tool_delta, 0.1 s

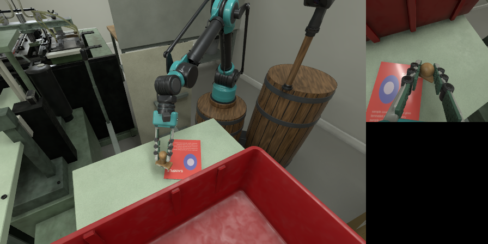R -77 525 407, -8 78 -62, -99 0 13, 28. Camera 636, 0 66 75, 100 1 0

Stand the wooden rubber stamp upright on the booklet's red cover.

R469469480502500498473
